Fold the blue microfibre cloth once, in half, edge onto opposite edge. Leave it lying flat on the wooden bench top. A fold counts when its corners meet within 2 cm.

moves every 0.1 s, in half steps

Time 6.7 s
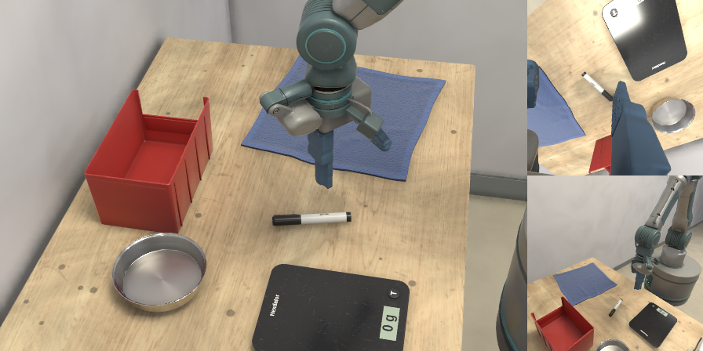C543 R514693453500600499415499447090e584566442

R504498499
R512498513500498500500
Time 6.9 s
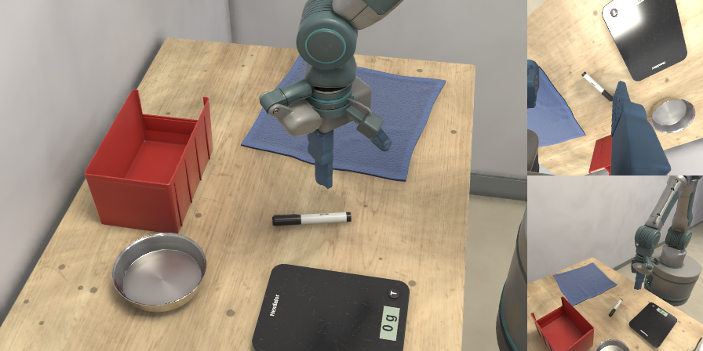C543 R514693453500600499415499447090e584566442

R523498537500494500494
R539498565498490502500
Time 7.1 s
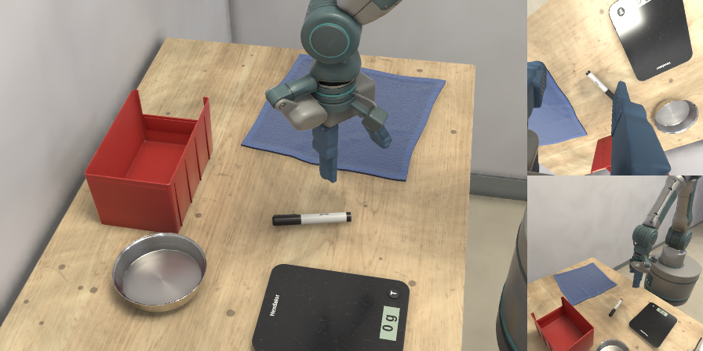C543 R517693458500600499417499445084e585565443

R550500588498488502497
R560504603498486502500
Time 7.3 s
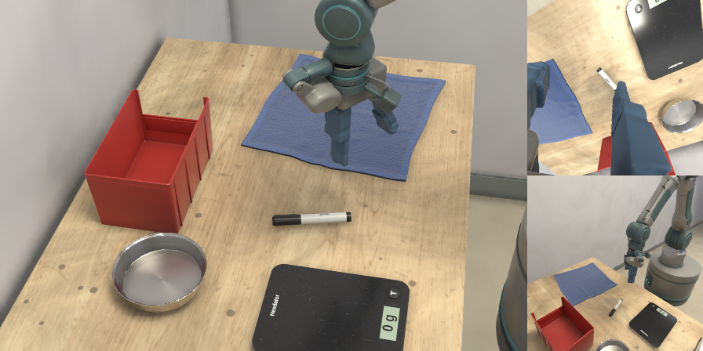C543 R521693465499600498419498442081e588565446

R563508608498484500496
R563510610498484500500
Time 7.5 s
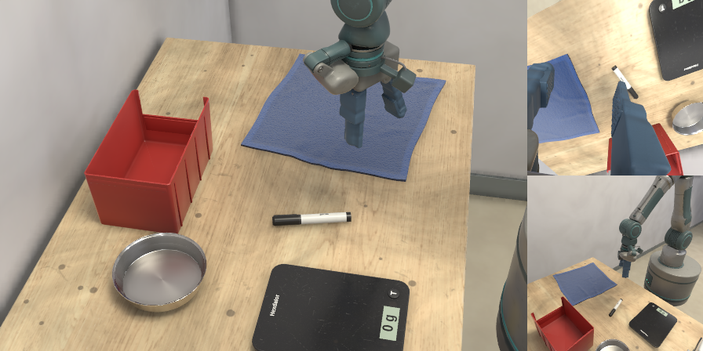C543 R528694479498600496423496436077e590564450

R563512610500484502496
R563516610500484502500
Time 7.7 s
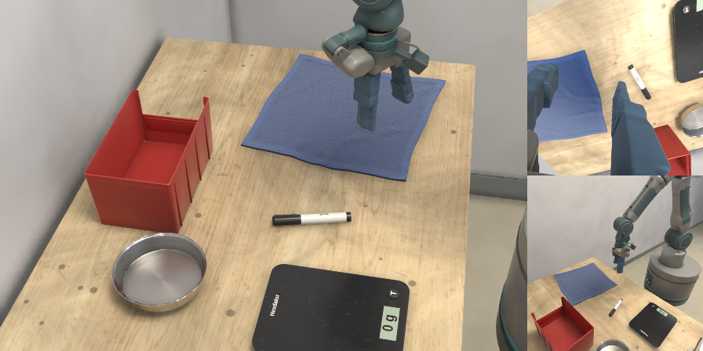C543 R534696490497600496427495432073e592565455

R563520610500484500496
R561522611500484500500
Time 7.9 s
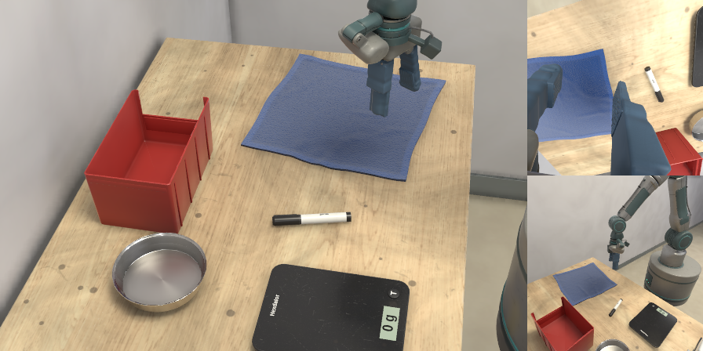C543 R539698499497600495430494429069e592566460

R563526608500482500497
R563528608500482500500
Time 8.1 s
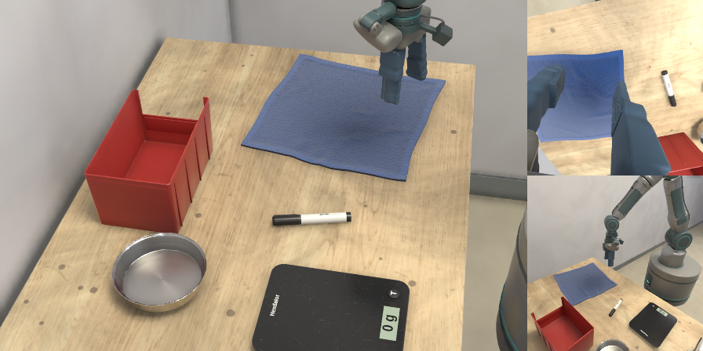C543 R547701513496600494436493424066e593568467

R561532609500484500496
R561534607500484502500
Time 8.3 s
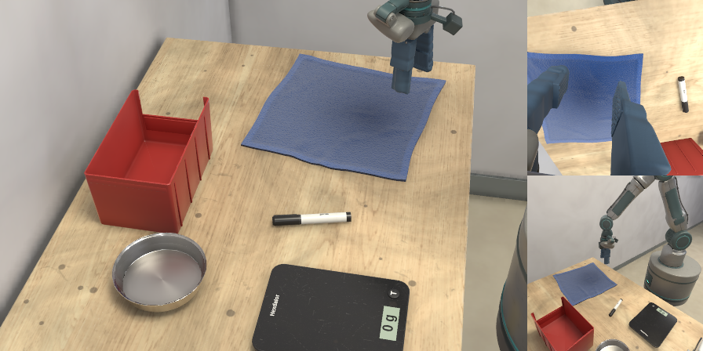C543 R553704524496600493440492420062e593571474

R561538605500484502496
R561542605500484500500
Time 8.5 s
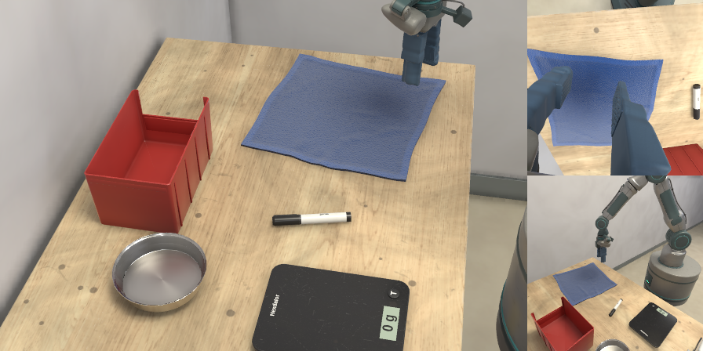C543 R557707532495600492444491418058e594574482

R558546603500484500496
R556550601500484500500
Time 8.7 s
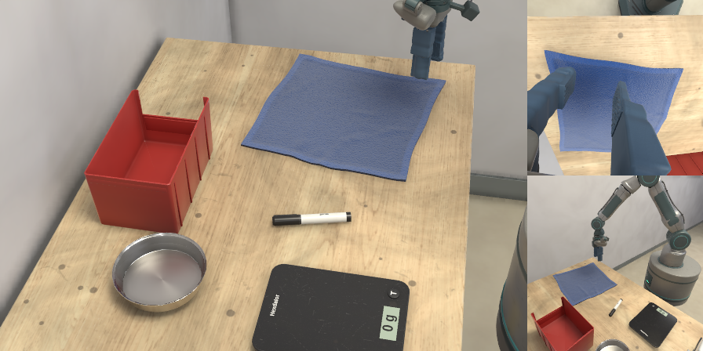C543 R563712543496600491448490415054e595579491

R554554598500484502500
R548558588500484502500
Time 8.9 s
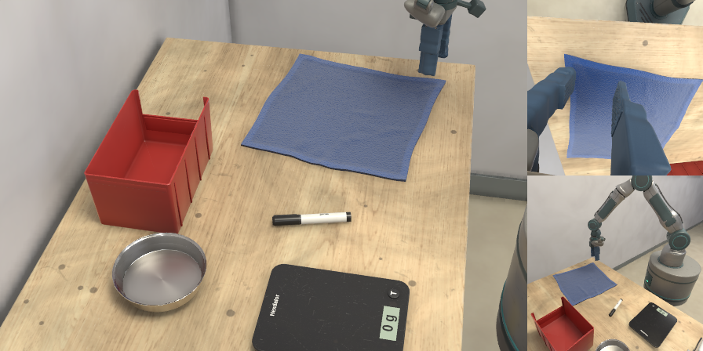C543 R570719556495599490455489412054e596585499

R542556575500486500496
R532550556500488500500
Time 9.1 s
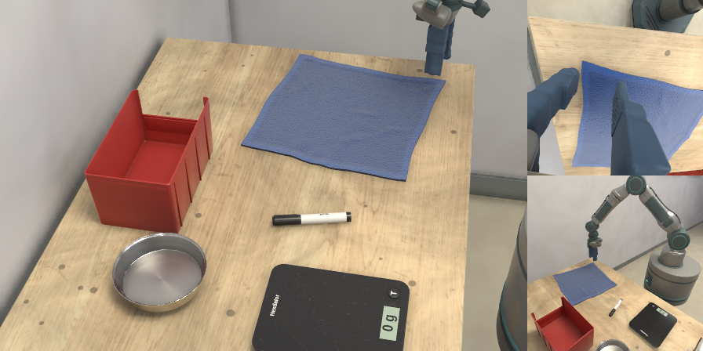C543 R574725563495599489459488410050e598591506

R522542539502492500500
R511528521502496500500
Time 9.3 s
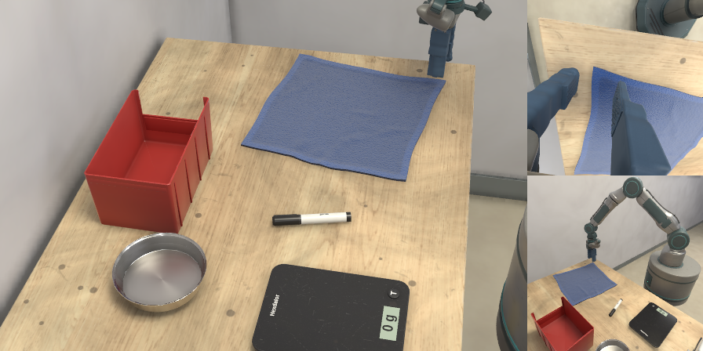C543 R576729567495599489461488409050e599596511

R503510508502498500500
hold
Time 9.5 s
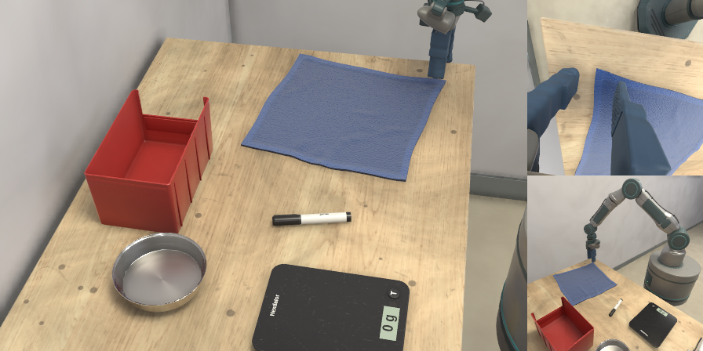C543 R576730568495599489462488408050e599597512

hold
R499498496
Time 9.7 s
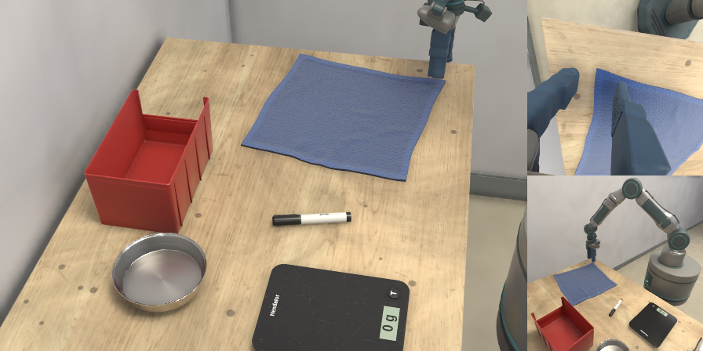C543 R576730568495599490462489408050e599597512

hold
R499504496500498500500
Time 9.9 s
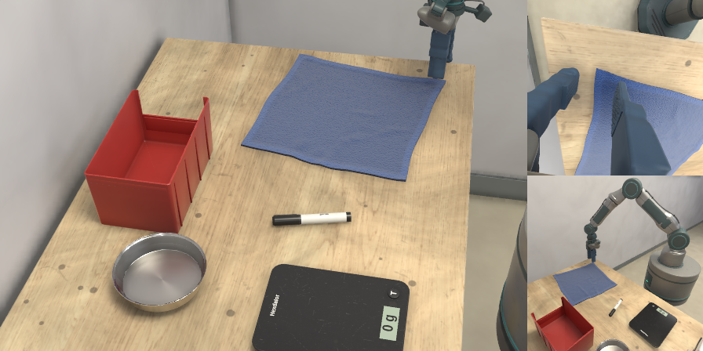C543 R576730568495599490462489408050e599597512

R503524494500490500500
R505544489500484500500
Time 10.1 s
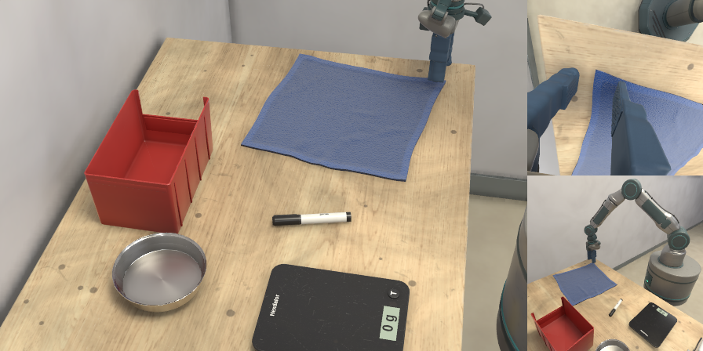C543 R577734567496599489466489407050e598598513

R505548491500488500500
R501538494500494500500
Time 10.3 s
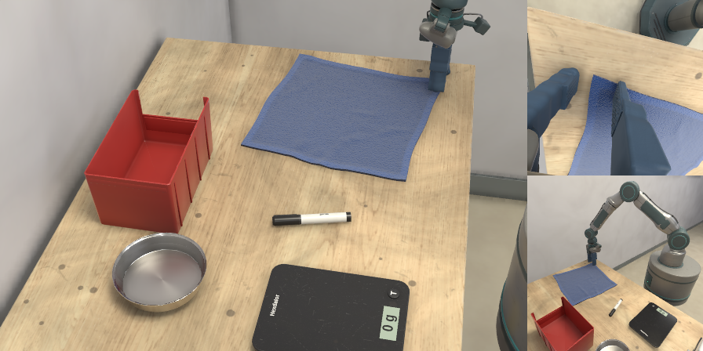C543 R577738567496599489469488406050e598601515

R499520496
hold
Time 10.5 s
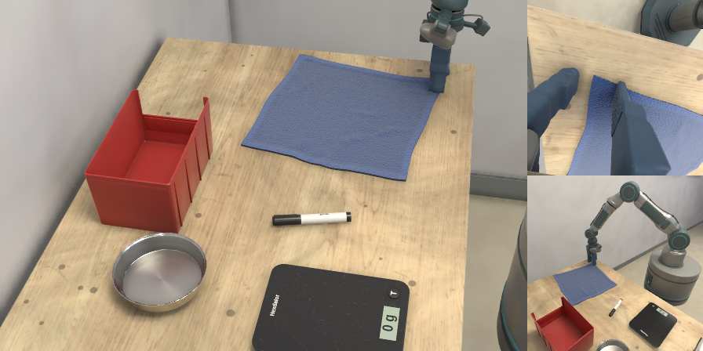C543 R577738567496599490470489405050e598602515

hold
R501514496498500500488
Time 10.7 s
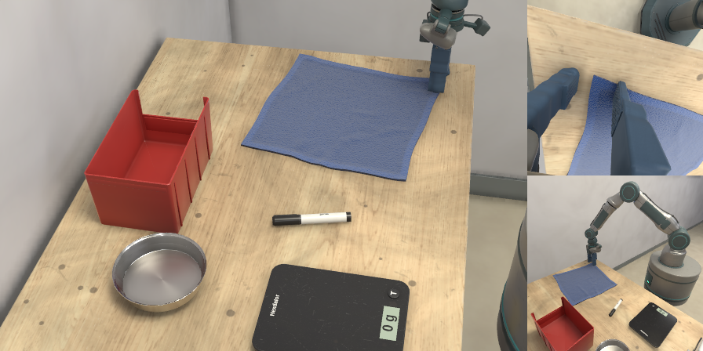C543 R577738567496599489470489405050e598602516

R501510496498500500479
R501510496496500501500
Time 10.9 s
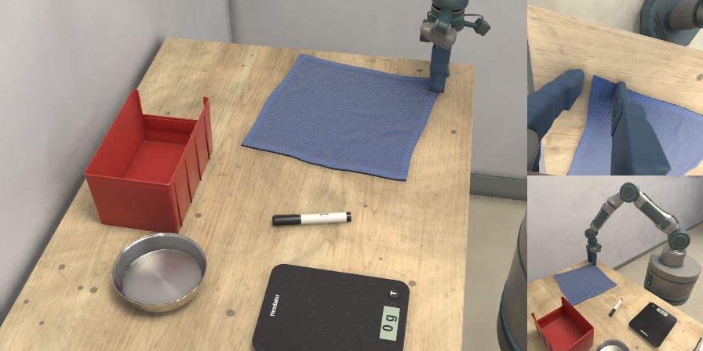C543 R577738567496599489470488405032e598602516

R499510494492500501478
R501510494490500501500
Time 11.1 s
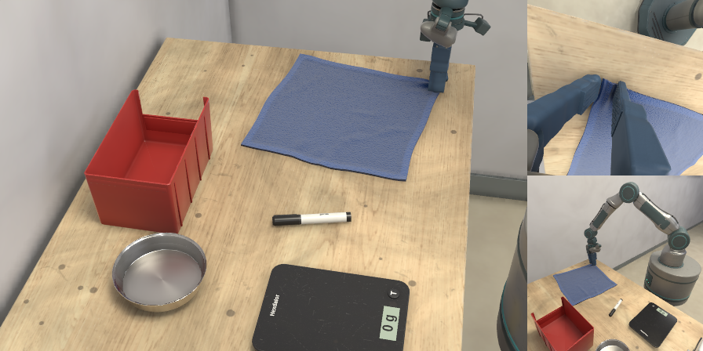C543 R577738567495599487470486406022e598603516

R501510494488500502493
R501510494486500504500
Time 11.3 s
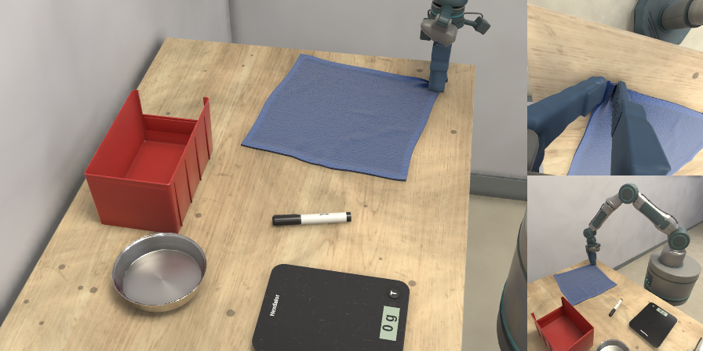C543 R577738567494598482471481406015e598604517

R501510494486500504486
R501510494490500501500
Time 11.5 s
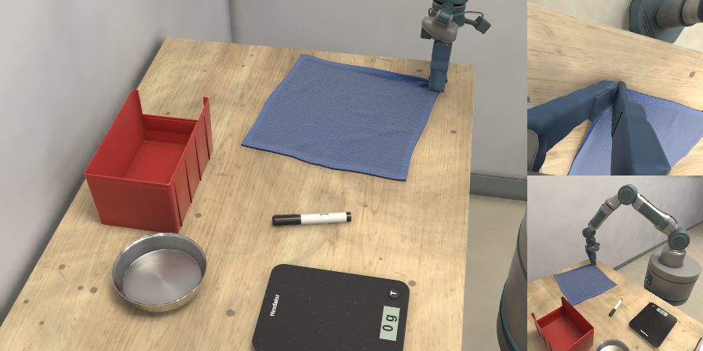C543 R577738567492597477471476407000e599606519

hold
hold
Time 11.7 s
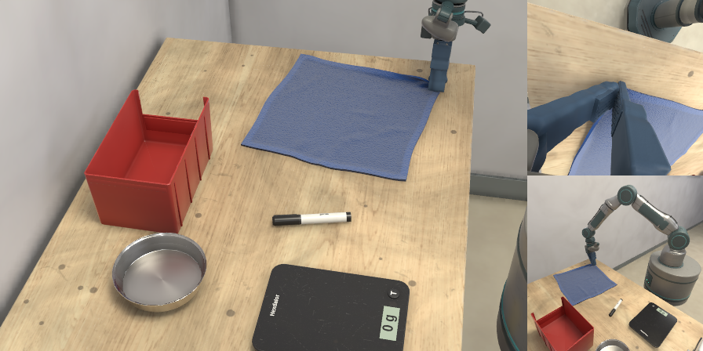C543 R577738567492597476471475408000e599607519

R501508494
R501498494502500498500
R499484492506500497500
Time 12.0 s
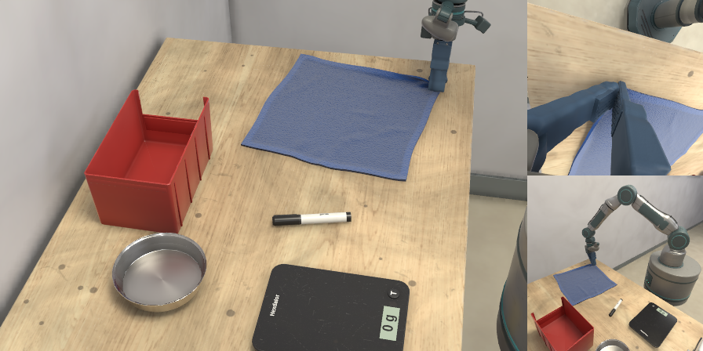C543 R577738567492597477471475407000e599607519

R498466488510500497500
R496448484514500496500
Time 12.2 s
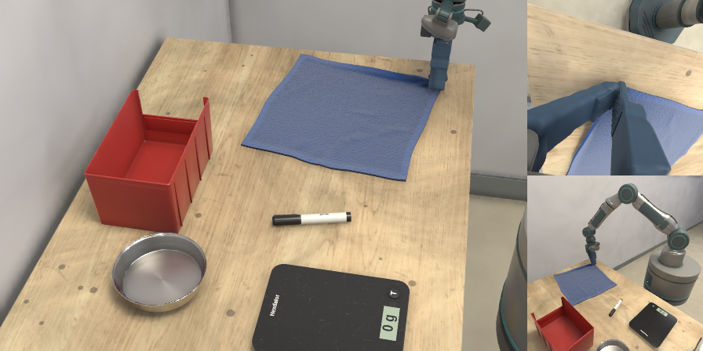C543 R577736566493598480471479407000e599603517

R493448481514500496500
R491458479510500497500
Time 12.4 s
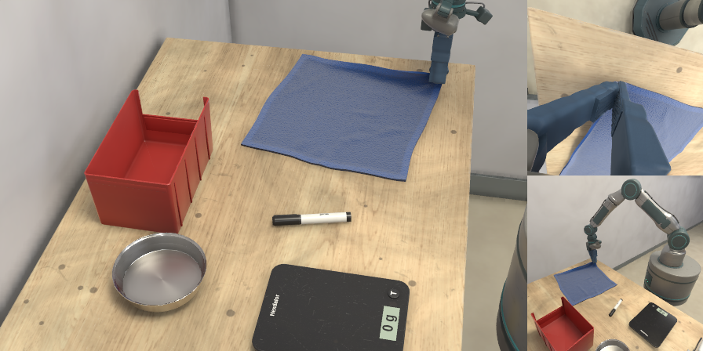C543 R576730564495599485471484406000e599597512

R494476487506500497500
R497490494
